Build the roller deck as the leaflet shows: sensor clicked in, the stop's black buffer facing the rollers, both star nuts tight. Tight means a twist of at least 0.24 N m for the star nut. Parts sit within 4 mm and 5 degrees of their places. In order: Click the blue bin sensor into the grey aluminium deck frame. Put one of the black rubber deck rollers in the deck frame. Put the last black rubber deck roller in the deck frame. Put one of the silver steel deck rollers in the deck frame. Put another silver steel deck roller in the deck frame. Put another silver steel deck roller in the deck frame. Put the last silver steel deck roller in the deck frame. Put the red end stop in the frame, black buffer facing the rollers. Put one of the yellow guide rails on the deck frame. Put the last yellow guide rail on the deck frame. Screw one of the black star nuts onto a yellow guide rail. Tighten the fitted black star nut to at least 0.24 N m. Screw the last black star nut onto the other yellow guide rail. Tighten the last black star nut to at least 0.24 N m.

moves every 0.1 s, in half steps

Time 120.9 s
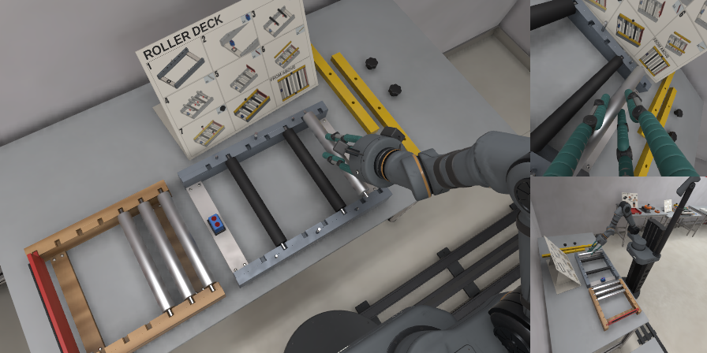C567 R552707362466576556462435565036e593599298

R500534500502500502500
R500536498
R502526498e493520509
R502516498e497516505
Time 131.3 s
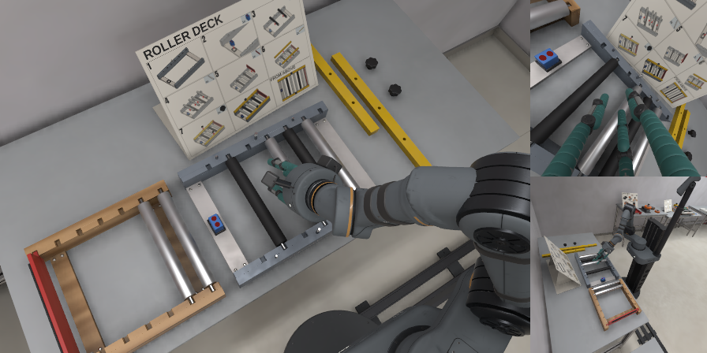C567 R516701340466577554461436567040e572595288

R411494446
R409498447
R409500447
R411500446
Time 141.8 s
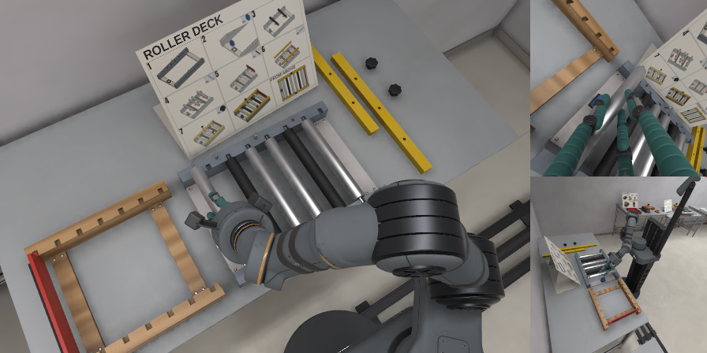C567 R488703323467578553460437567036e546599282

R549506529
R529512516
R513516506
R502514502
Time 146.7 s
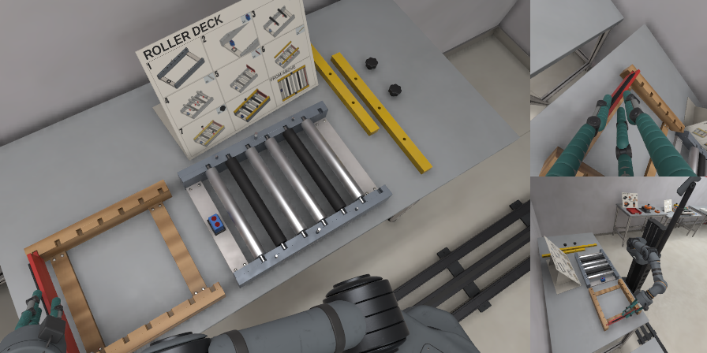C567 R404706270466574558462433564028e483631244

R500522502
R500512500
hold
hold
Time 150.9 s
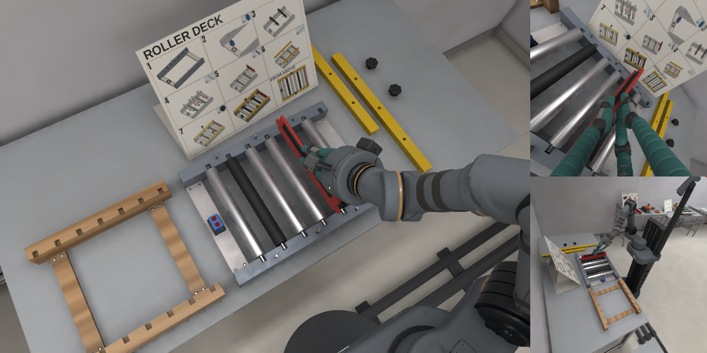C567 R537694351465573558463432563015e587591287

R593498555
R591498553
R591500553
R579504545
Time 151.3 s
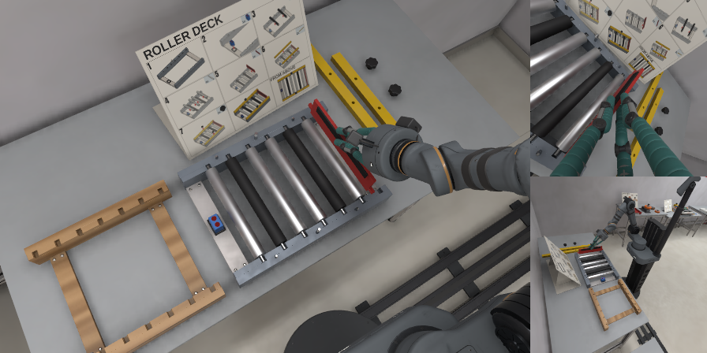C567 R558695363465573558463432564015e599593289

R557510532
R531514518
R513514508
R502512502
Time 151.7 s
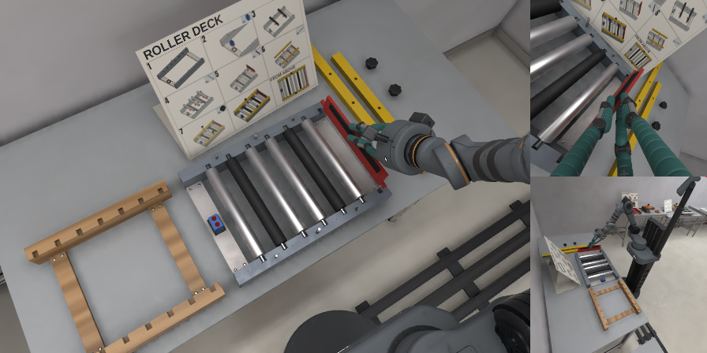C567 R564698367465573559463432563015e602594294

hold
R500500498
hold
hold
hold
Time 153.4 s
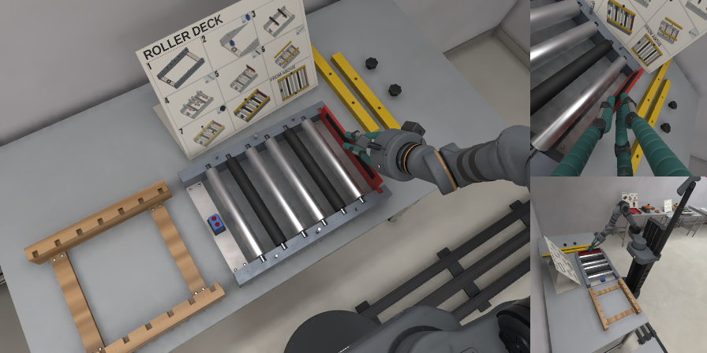C567 R563708367466574557462433564015e600601300

hold
hold
R500502500500500500510
R500502500500500500509
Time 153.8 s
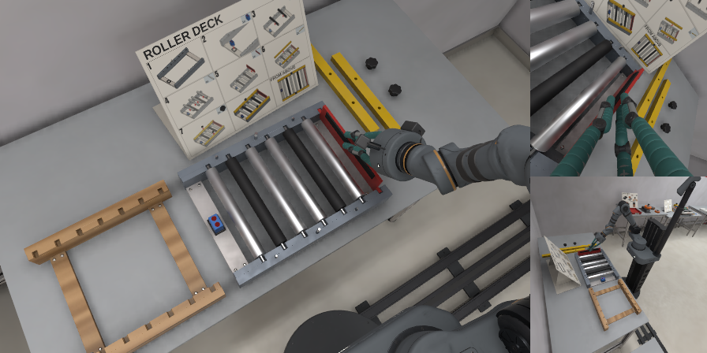C567 R563708367466574557462433564016e599600300

hold
hold
hold
hold
R500472500
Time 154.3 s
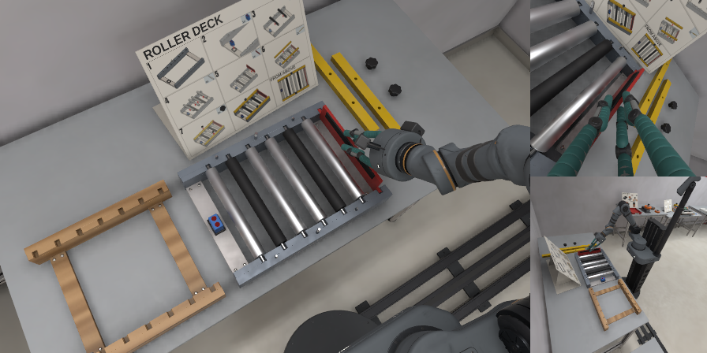C567 R563708367466574557462433564024e599601300

R500444500500500500522
R500440498
R500450498
R500466502
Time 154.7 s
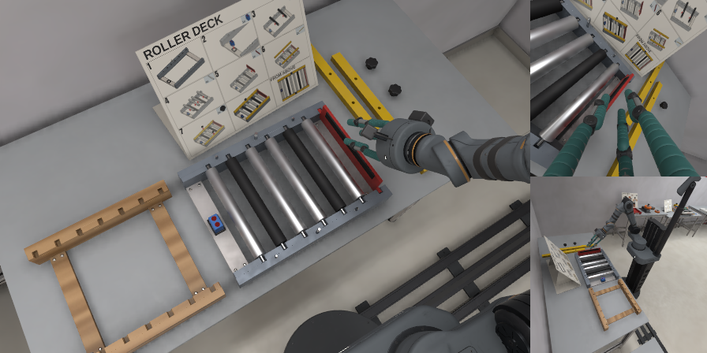C567 R563696367466574557462433564040e602594293

R500478502
hold
R500496500
hold
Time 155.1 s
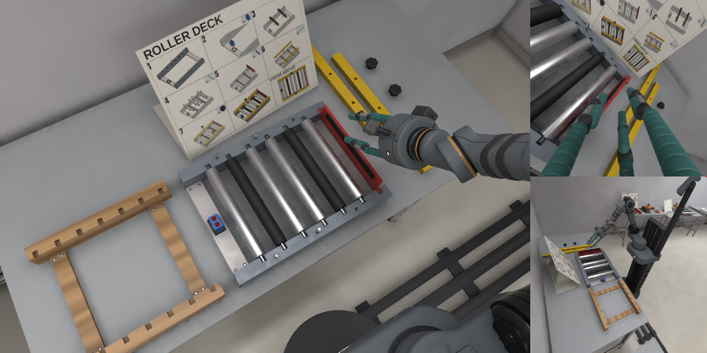C567 R563693367466574557462433564046e603592291

hold
hold
R500500502
R503500510
R510502525501504496500
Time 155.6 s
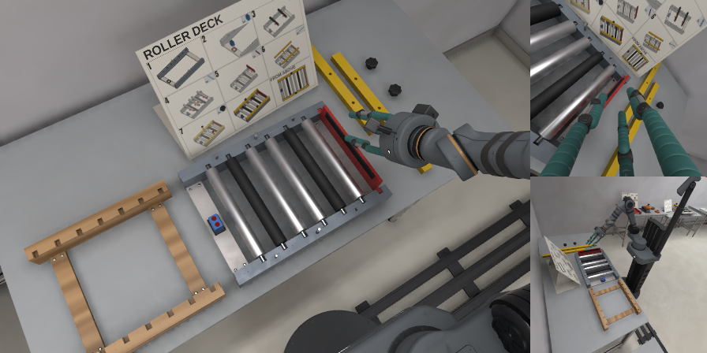C567 R564693369466574558462433564046e603592292

R516504540503506493500
R521506549501508492500e490508532
R529508560500508488500e486510544
R530512570500508486500e485512549
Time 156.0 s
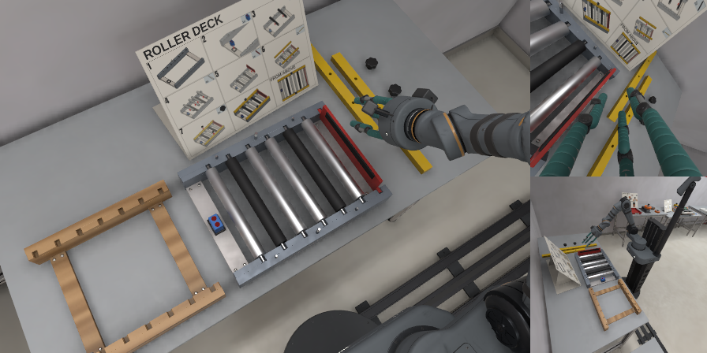C567 R569695380475576559460436566046e601594298

R533516574498510488500
R531516574496510488500
R525518573495508491500
R514520571493506493500e479524562
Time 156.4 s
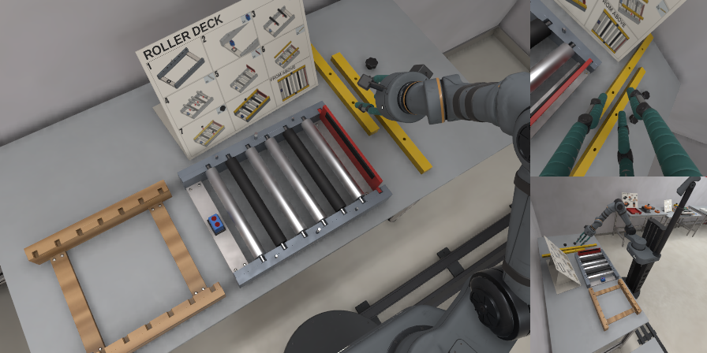C567 R573699396484581557460442571046e597598311

R508520568492504497500e477522566
R493518566494500501500e475520562
R477514564497496505500e474522558
R469508561499494508500e475524552
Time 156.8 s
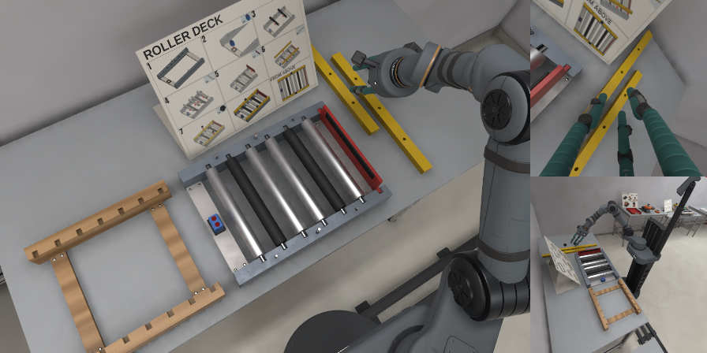C567 R570703410481583552461445574046e592603325

R464502560502492512500e478524546
R462496558506492511500e481524539
R462488558510492511500e487522532
R467484551512492510500e490520526
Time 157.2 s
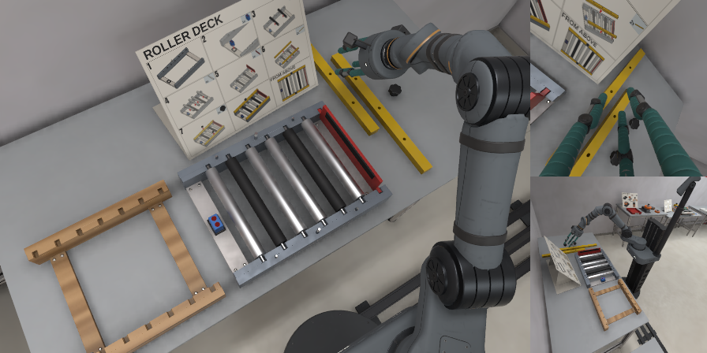C567 R562702423471579554461439569046e588609334

R472484546512494510500e491518522
R478484540511494508500e492516517
R484486531509496507500e496510511
R492490517507498505500e499506506
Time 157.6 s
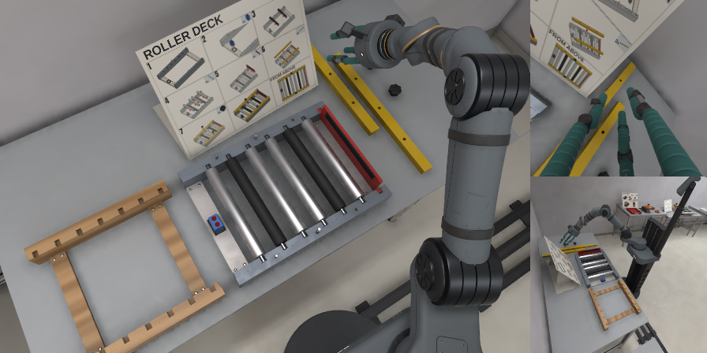C567 R557699430464573558463432563046e586612338

R497494508
hold
hold
hold
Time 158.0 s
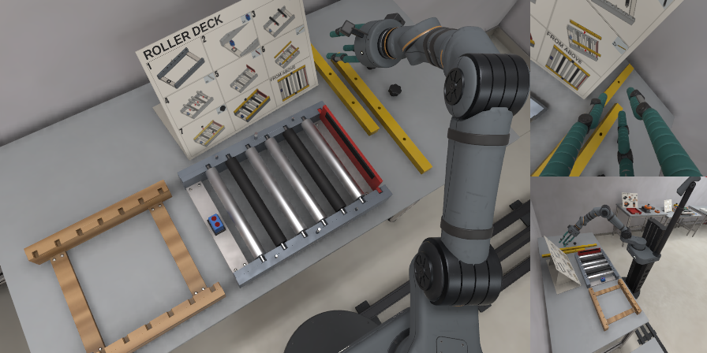C567 R557698431463572558463431562046e586613339

R500528500
R500560500
R498582500
R498586500
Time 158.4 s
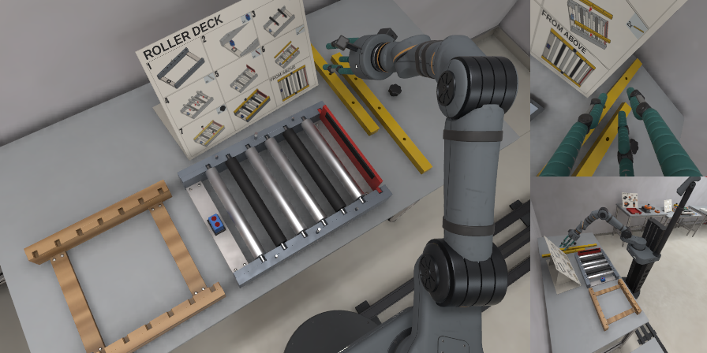C567 R557712431463573558463431562046e586619342

R500572500
R500554500
R500534500
R500522500
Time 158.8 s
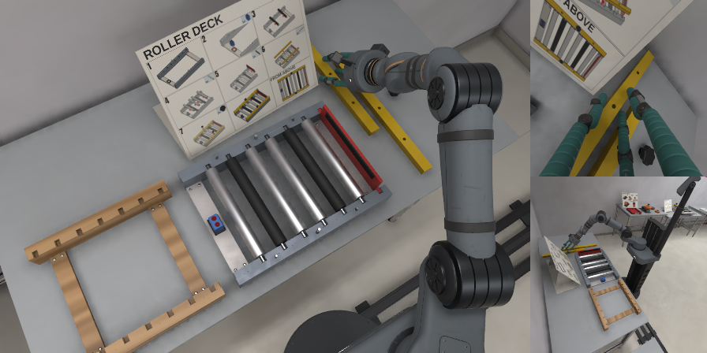C567 R557723431463572559463431562046e587627346

R500510500
R500504500
hold
hold
hold
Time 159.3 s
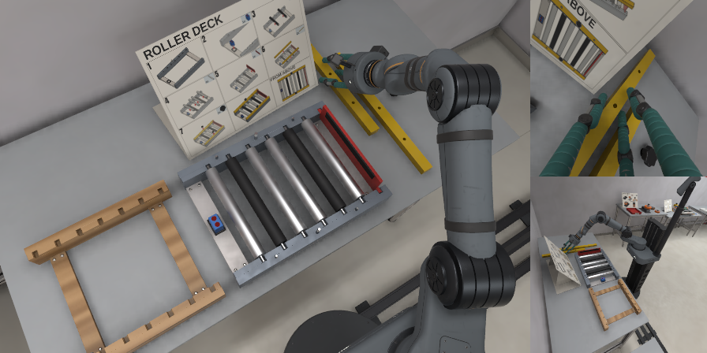C567 R557724431463572559463431562046e587628347

R498500500500500500485
hold
hold
hold
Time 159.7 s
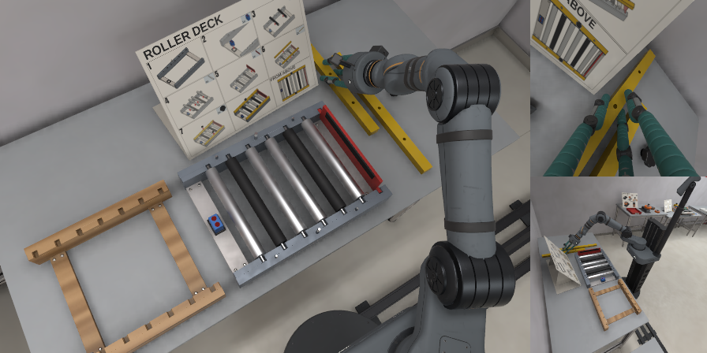C567 R556724431463572559463431562034e587628347

hold
hold
R502484498500500500465
R502454498
R509424493500498500500
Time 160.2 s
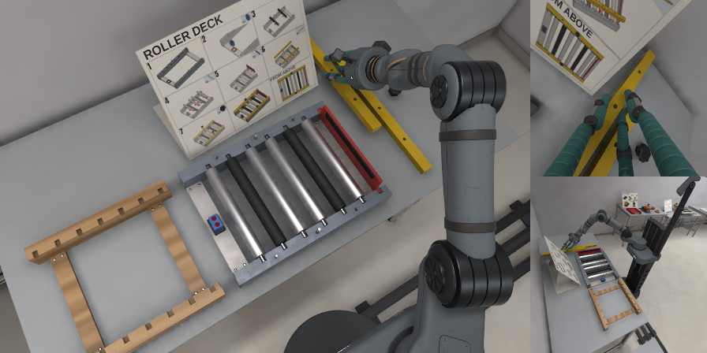C567 R557717431463572559463431562034e587625345

R522408483500496500500
R540410470500492500500
R560428455500488500500
R576452442500486500500
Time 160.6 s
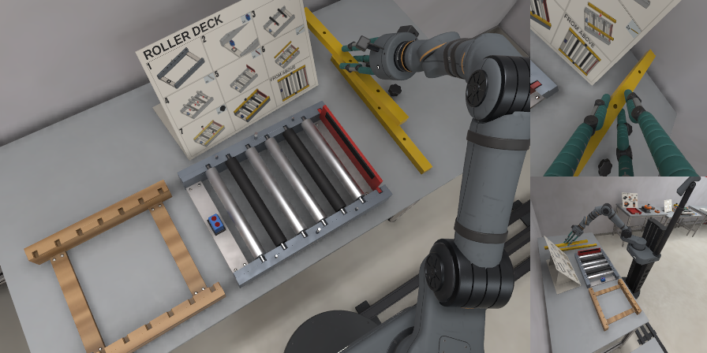C567 R567700423460572556458431559034e593611336

R584478435500486502500
R583492429498484502500
R580498426498480500500
R575500418498476500500
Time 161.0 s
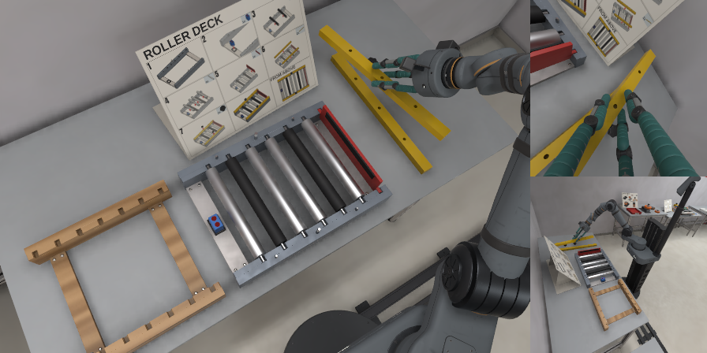C567 R585698407453572551451431553034e608606328

R566500410500474500500
R548500402500470500500
R527500397498464500500
R507500396498462500500
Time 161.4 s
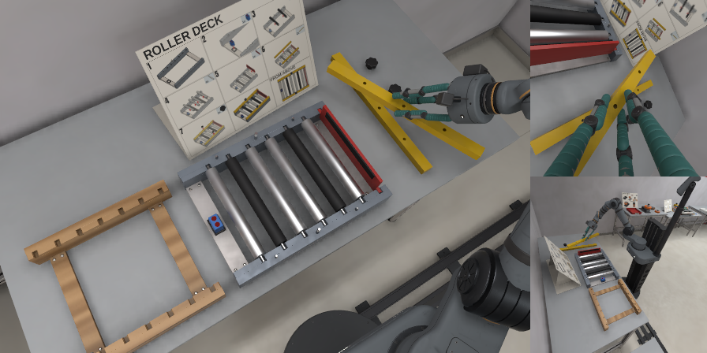C567 R594698386443572538439431540034e621603320

R487500397498460500500
R471500399498460500500
R459500401498460500500
R447500403498460502500e495490479
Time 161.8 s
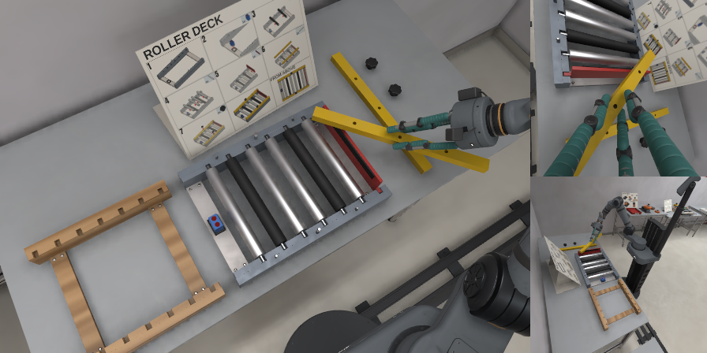C567 R587698364434573520430431520034e623600314

R441500403498460502500
R437498404498462502500
R432498409498462500500
R426500412498462500500
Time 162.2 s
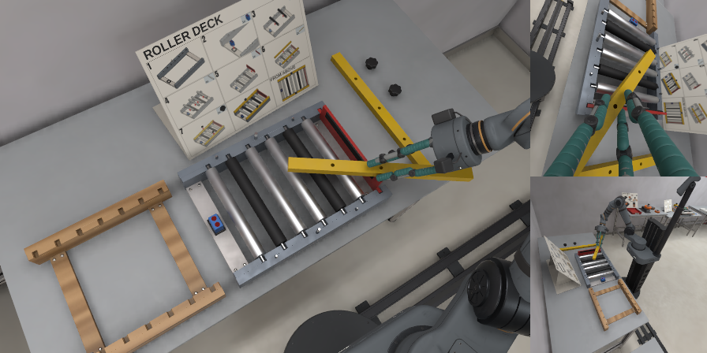C567 R573698344431573500427431500034e618597311

R425500414500460500500
R425498418500462502500
R422498420498462502500
R420500425498462500507
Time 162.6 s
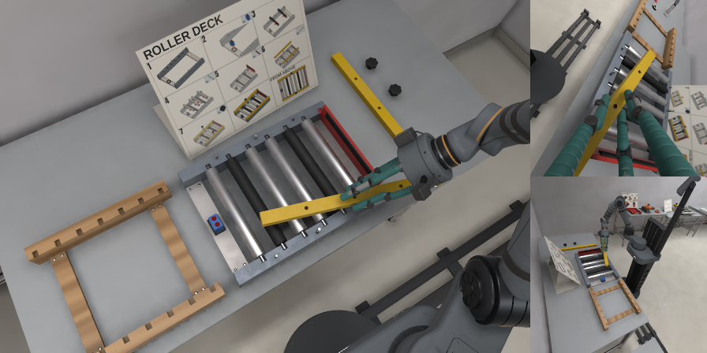C567 R556698326434573481430431480034e607594310

R421500429498462500500
R431502439498468500500
R449506455500476502500
R465508469500484502500
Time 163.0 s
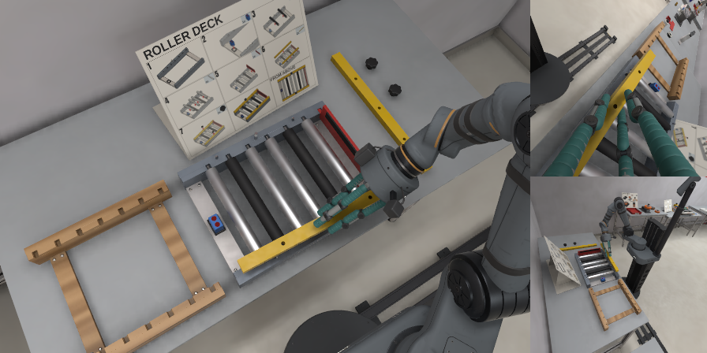C567 R542700314440573467436431465034e594594311

R481510483498490502500
R493508493
R498504498
hold
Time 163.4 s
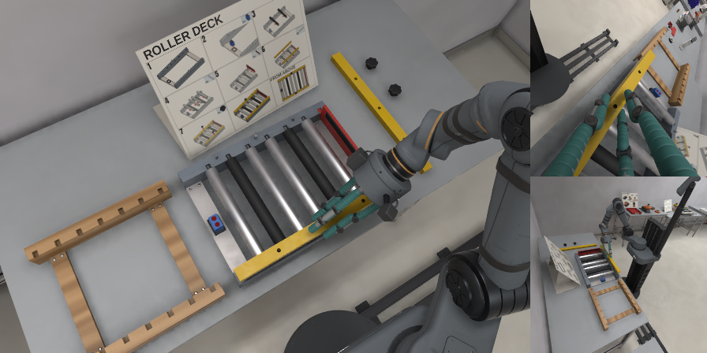C567 R541701312441572464438431463034e591595314

R500500500
hold
hold
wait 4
R500502498
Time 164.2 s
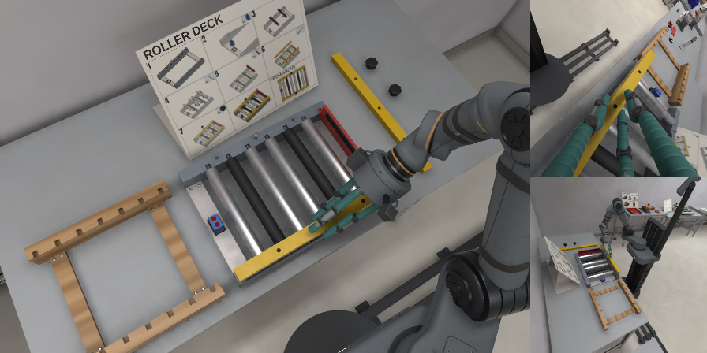C567 R541701312441572464438431463034e591595314

R497508496500500498500
R498514498
R500520498
R502520500
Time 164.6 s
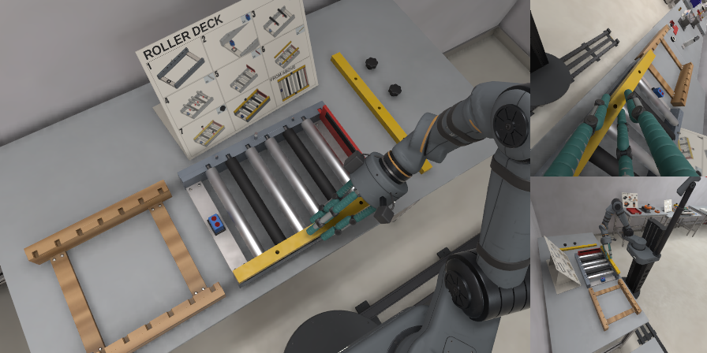C567 R540705312441573464437431464035e590597316

R502518500
hold
hold
hold
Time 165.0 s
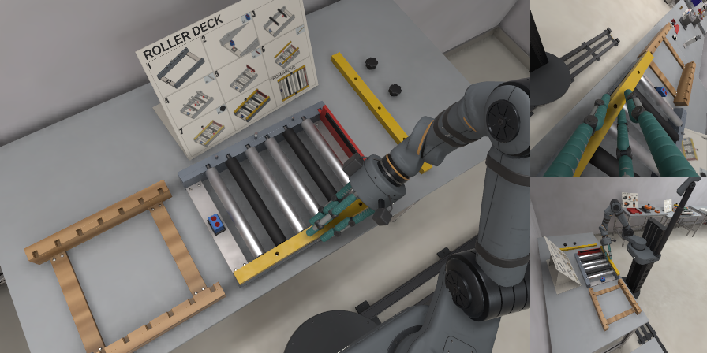C567 R540707312441573464437431463034e589598318

hold
R500510500
R500518500
R500518500
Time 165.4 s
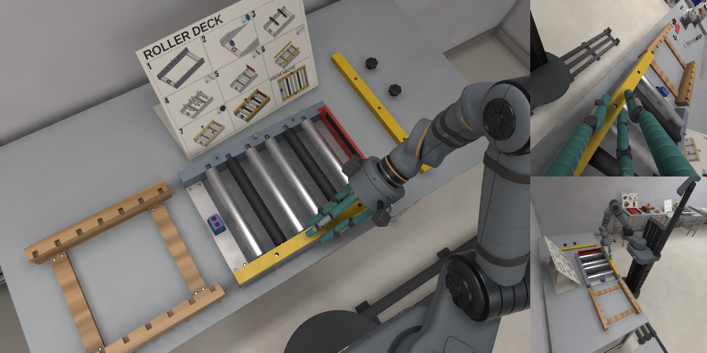C567 R540709312441572464437431464034e589600320

R500514500
hold
R500502500
hold
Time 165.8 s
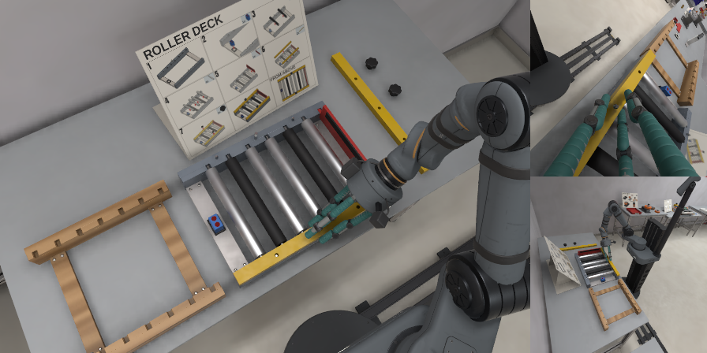C567 R540711312441573464437431463034e588601322

hold
R502500500500500500510
R502500500500500500506
R500500500
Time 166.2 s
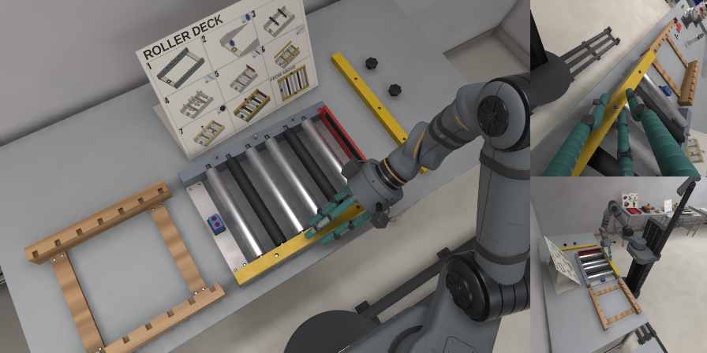C567 R541711312441573464437431463040e589601322

hold
hold
hold
R500478500
R500458500
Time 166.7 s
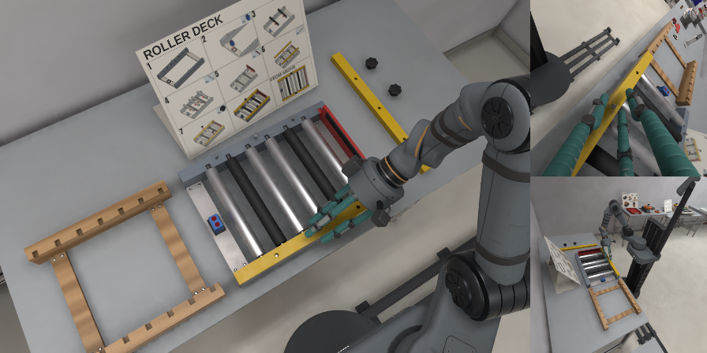C567 R540708312441573465437431463040e589600320

R502462498
R500476498
R498488502
hold
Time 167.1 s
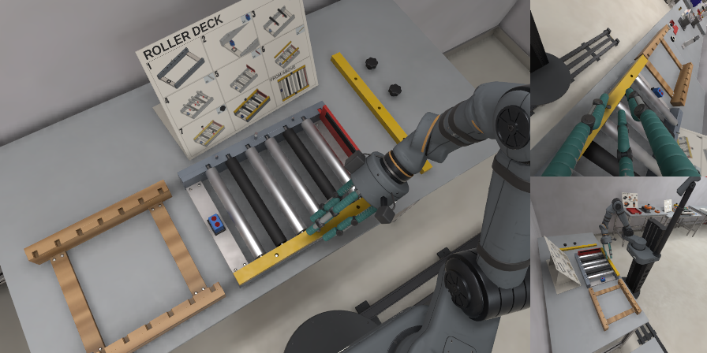C567 R540703312441573465437431463040e590596315

hold
hold
B500496500
B501483500
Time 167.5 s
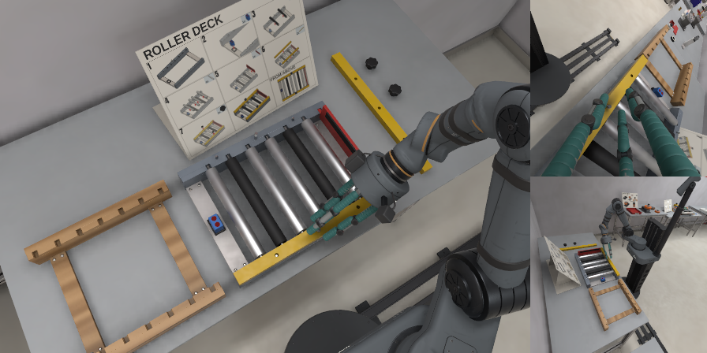C567 R541703312441573465437431463040e590596315

B501467500
B500456499
B501454499
B502459500
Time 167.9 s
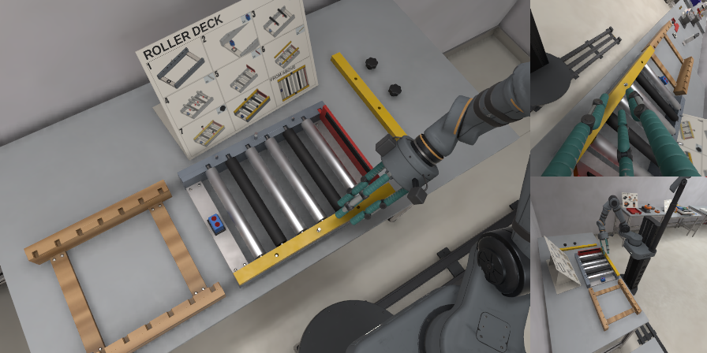C567 R558703323441572465437431464040e605596324

R496500499 B501473500
B500490500
hold
hold
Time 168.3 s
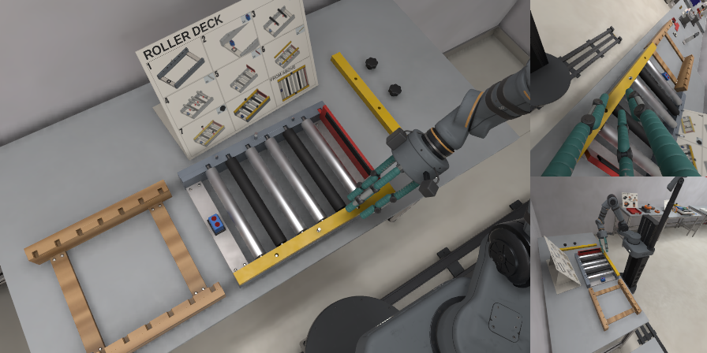C567 R561703325441572464437431463040e612596328

hold
hold
hold
hold
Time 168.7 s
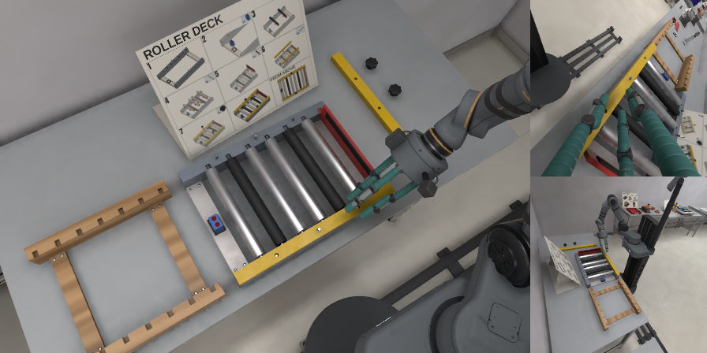C567 R561703325441573464437431463040e611596328

hold
hold
R506490515500510500500
R511480535500520500506
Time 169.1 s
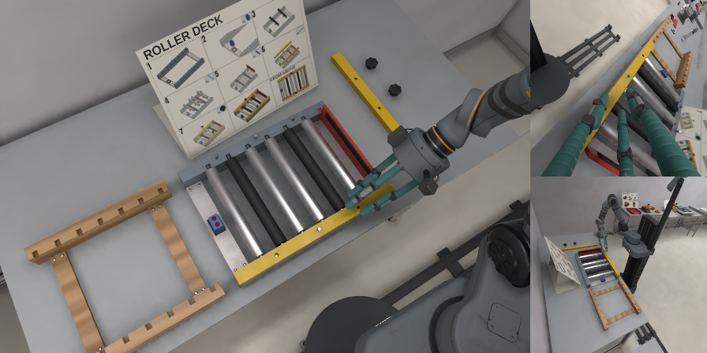C567 R562702327439573468435431467041e612595327

R517482550500528500500
R519490560500534498500
R520494568500538498500
R520498568500538498500
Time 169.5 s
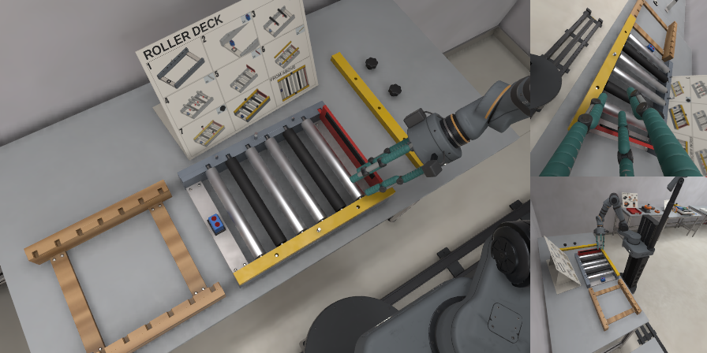C567 R566699341434573484428432485046e618594324

R522498568500538500500
R524500567500538500500
R524500567500538498500
R522500566502538498500
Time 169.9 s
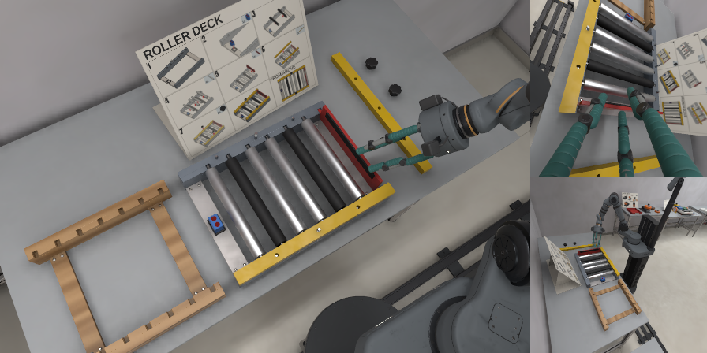C567 R571699356432574503427432507046e622594324

R522500568502540498500
R524500567500540498500
R524500567500538498500
R522500566502538498500
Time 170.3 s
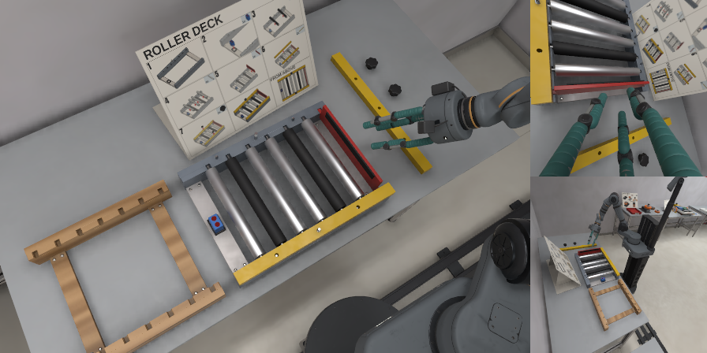C567 R577699371437574522431433528046e623594325

R522500568502538498500
R524498567502538498500
R524500567502538498500
R526502567502540498500
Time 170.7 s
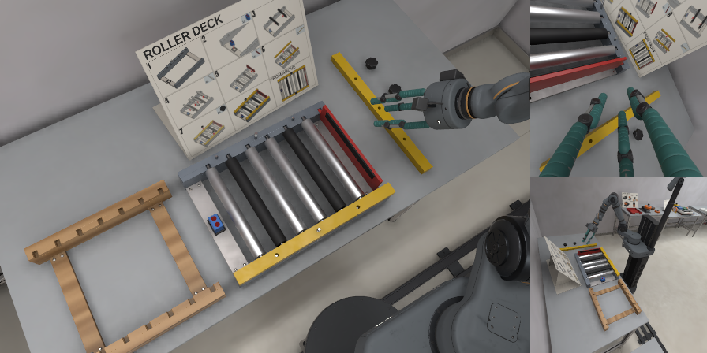C567 R582700386447575539442434547046e621594326

R524506565500540498500
R524512565499538496500
R524522565501538496500
R521534560502534498500
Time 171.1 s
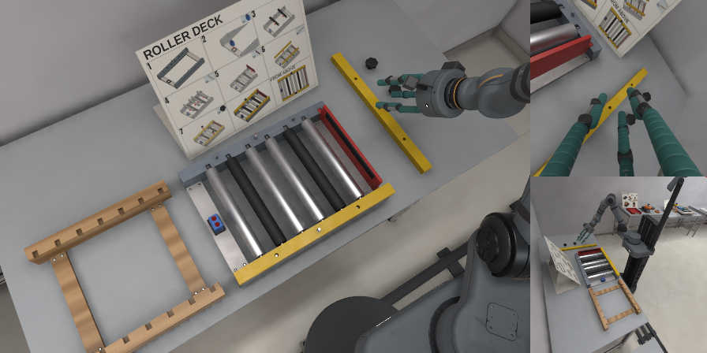C567 R587704400461576552457435562046e617596331

R514542540502524498500
R509546523502514498500
R505536507
R502522502
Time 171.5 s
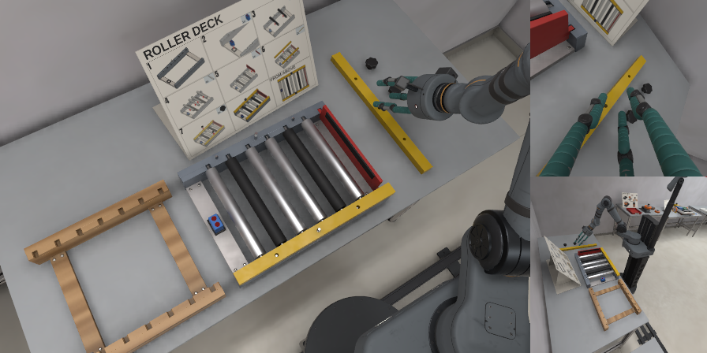C567 R589712404466576556462435566046e614602340

R498510500
R498504500
hold
hold
hold
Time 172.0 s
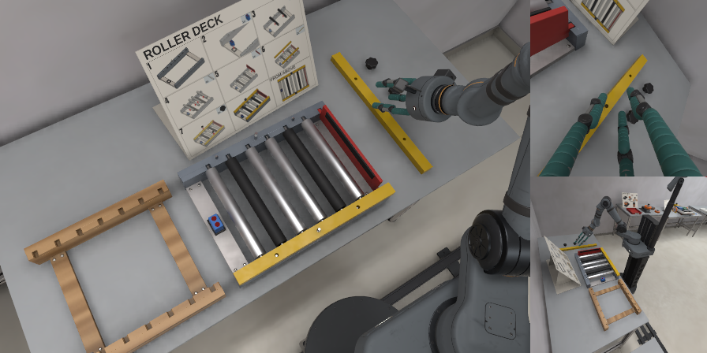C567 R589713404466576556462435565046e614603341

R498520498
R498540498
R500542500
R500532500
